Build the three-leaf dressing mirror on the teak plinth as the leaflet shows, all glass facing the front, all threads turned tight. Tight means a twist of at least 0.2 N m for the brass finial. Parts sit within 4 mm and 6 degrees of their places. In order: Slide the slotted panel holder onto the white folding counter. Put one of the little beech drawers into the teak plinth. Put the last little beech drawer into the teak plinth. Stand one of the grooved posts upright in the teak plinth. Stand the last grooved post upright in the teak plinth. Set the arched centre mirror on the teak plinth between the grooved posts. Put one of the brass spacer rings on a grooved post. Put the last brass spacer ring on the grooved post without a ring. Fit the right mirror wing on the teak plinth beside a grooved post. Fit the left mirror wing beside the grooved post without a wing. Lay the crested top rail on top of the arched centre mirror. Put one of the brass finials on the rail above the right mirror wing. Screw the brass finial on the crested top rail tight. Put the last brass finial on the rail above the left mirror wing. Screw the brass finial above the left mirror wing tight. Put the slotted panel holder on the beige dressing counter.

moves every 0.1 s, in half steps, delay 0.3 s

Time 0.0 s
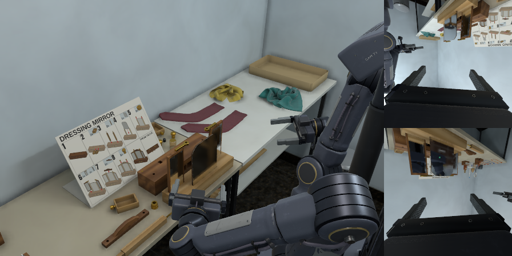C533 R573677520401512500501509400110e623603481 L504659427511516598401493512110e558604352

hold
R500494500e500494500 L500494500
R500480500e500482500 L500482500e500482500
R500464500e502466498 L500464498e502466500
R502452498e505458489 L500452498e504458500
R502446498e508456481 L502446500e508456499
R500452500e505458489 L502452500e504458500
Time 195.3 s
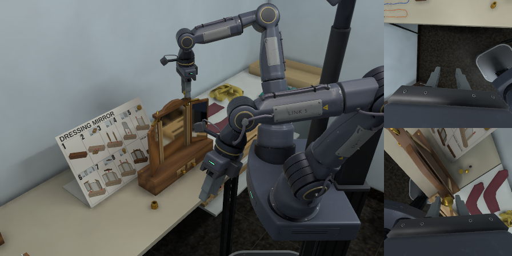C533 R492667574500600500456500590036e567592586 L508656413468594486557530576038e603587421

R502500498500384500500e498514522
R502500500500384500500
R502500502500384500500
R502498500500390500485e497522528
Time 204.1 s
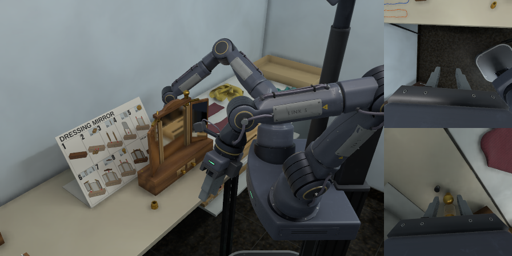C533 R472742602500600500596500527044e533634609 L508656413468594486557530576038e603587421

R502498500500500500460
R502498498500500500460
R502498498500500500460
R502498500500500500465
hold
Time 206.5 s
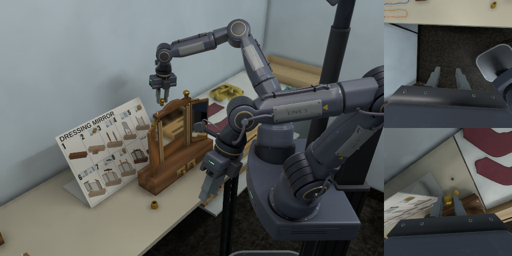C533 R463687598489599504587508548025e545612600 L508656413468594486557530576038e603587421

R481442425519446512500e505484484
R483444423519446506500
R487444423516446497500
R489446425513446489500
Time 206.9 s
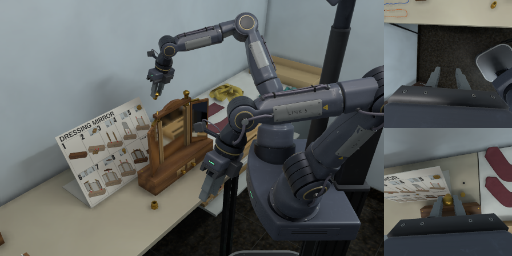C533 R458673584472596510561510578025e550604595 L508656413468594486557530576038e603587421

R491448423510446481500
R491448423508446475500
R493448422504450474500e424528465
R501452422500452474500e426528459
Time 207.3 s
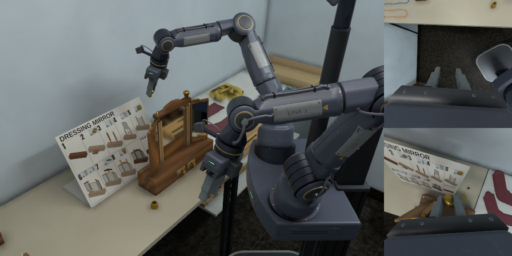C533 R455661567472596508525499597025e546603591 L508656413468594486557530576038e603587421

R523470428498456476500
R546492435496462478500
R554526455497472484500
R548552471497478490500
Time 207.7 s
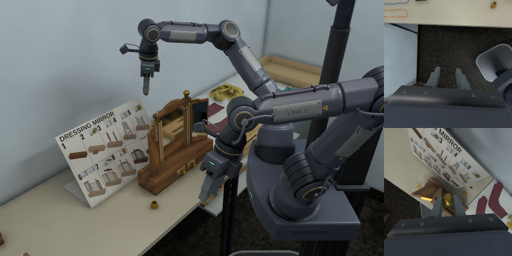C533 R454651550490599503486496599025e531608584 L508656413468594486557530576038e604587421

R529556487497488494500
R510542497
R504522500
hold
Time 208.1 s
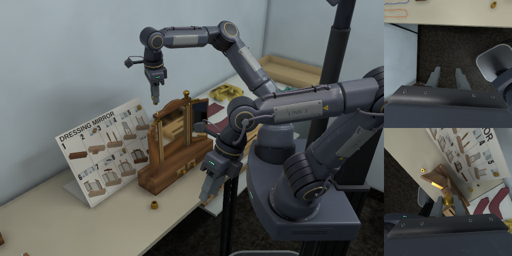C533 R464658541500600500466500594025e530609583 L508656413468594487557530576038e604587421

R502498500
hold
hold
R502500500
R502504500502500498500
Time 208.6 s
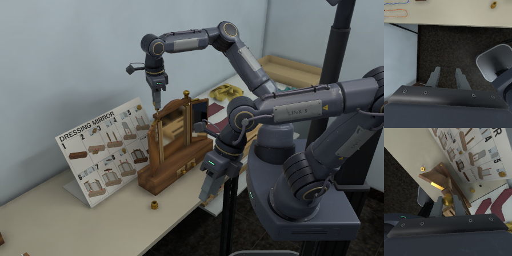C533 R465662541500600499466501594025e530610584 L508656413468594487557530576038e604587421

R502508500
R502508498
R504508500
R504510500e495510507
R502498500e498502500
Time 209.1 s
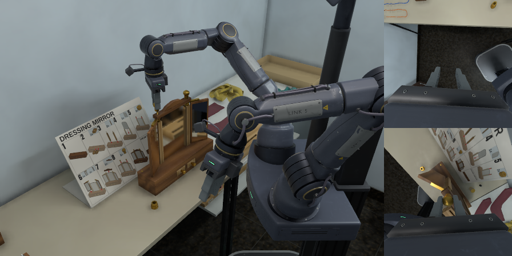C533 R464664541501600500466500594025e529610584 L508656413468594487557530576038e604587421

Re500496496
hold
hold
hold
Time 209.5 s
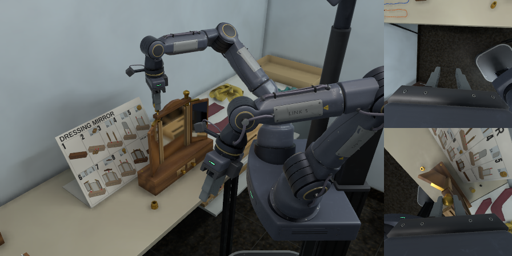C533 R465664541501600500466500594025e528611584 L508656413468594487557530576038e603587421

hold
R502496502
R502494502
R502494500
hold
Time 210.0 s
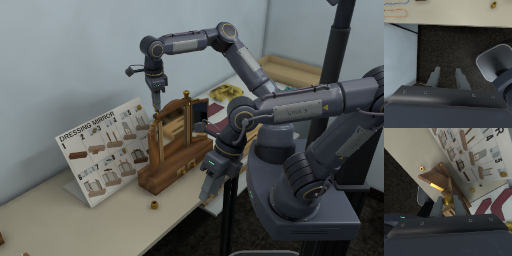C533 R465664541501600500466500594025e529610584 L508656413468594487557530576038e604587421

hold
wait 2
R504500500500498500500
R508502499
R508506499
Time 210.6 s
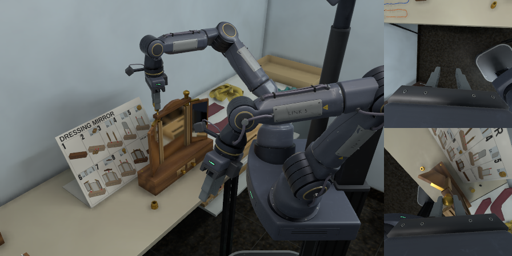C533 R465663541501600500466500594025e529610584 L508656413468594487557530576038e604587421

R504508500
R502510500500500498500
R502510500
R502510500
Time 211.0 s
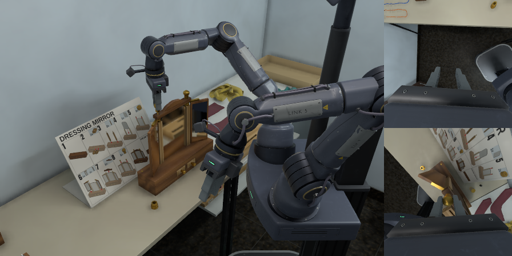C533 R465664541501600500465500594025e529610584 L508656413468594487557530576038e604587421

R502510502
R502510502
R502498500
hold
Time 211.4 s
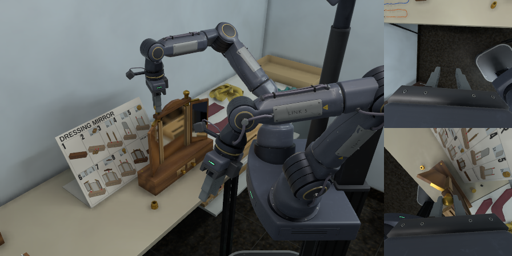C533 R465666540502600500465501594025e528610585 L508656413468594487557530576038e603587421

hold
hold
hold
hold
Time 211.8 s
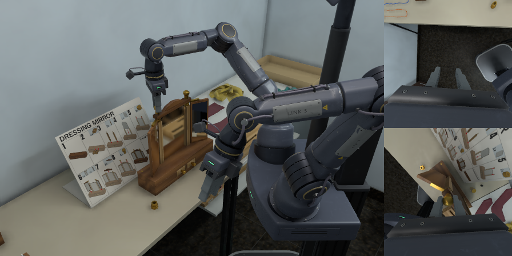C533 R465666540502600500465501594025e528610584 L508656413468594486557530576038e603587421

R502498502500524500505
R502500502502550502500
R502500502502576502500
R502500500502598500500e507486487
R502500500504606500500
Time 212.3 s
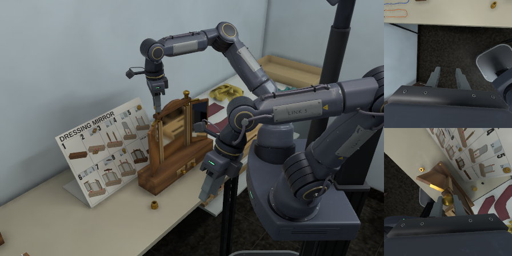C533 R465666541502600500477501597025e529610584 L508656413468594487557530576038e604587421

R502500502504608500500
R504500502504610500500e507484485
R504500502504608500500
R502500500502610500500
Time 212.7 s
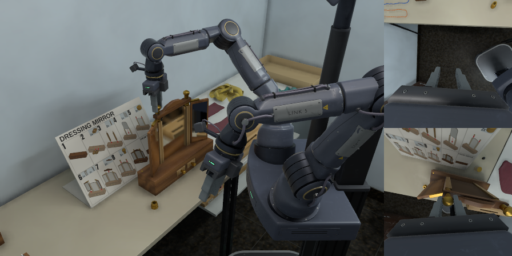C533 R465666540502600500546499589026e531606581 L508656413468594486557530576038e604587421

R502500500502610500500e507488485
R502500500502612500500
R502500500504608500500
R504500500504606500500
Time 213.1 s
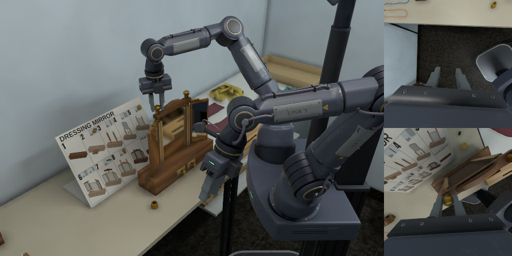C533 R465666541502600500596498527025e533603578 L508656413468594486557530576038e603587421

R504500500502604500510e505492489
R502500502500582502500
R502500502500550500500
R502500500502518500500
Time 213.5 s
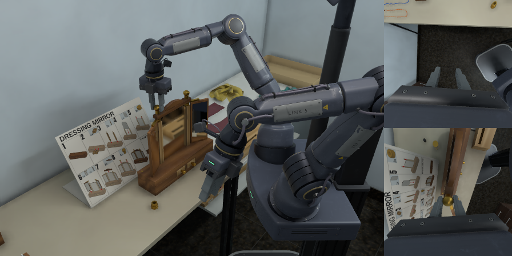C533 R465666540502600500586498449026e534600574 L508656413468594487557530576038e603587421

R502500500502496500500
R502498500500476500500
R502498500498458500500
R502498500498426500500
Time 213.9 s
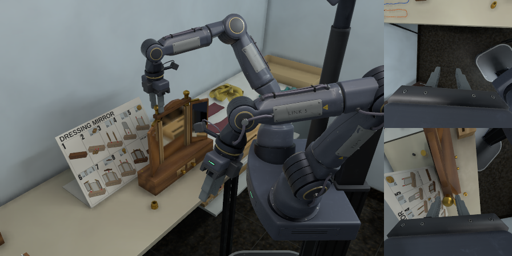C533 R465666541502600500567499426036e535599573 L508656413468594487557530576038e603587421

R502500502498398500500e494514519
R502500502498386500500
R502498502498386500500
R502498500498382500500e492516519
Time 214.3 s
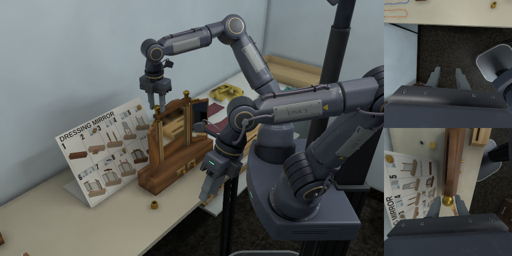C533 R465666541502600500592498461036e534600574 L508656413468594487557530576038e603587421

R502498500498384500500
R502500500498384498500
R502500500498384498500e488520517
R502498500496386500500
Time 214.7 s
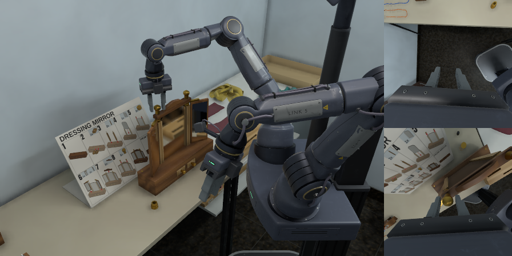C533 R465666541502600501590498544036e533603578 L508656413468594487557530576038e603587421

R502498502498384500500
R504498500498384500500e488522517
R502500500498384500500
R502500502498386500500
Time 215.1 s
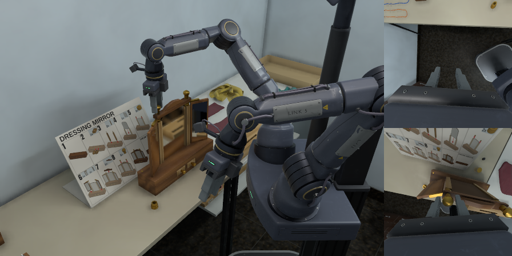C533 R465666541502600500525500597036e531606582 L508656413468594487557530576038e603587421

R502498500498384500500e485524513
R502498500498384500500
R502500500498386500500
R504498500498386500500e485526511
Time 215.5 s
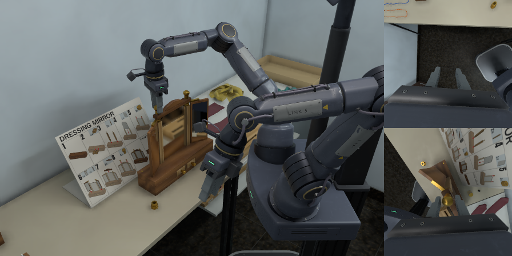C533 R465666541502600500442501581036e529611585 L508656413468594487557530576038e603587421

R504498500498382500500
R502500502498384500500
R502500500498384500500e483528508
R502498500498382500500
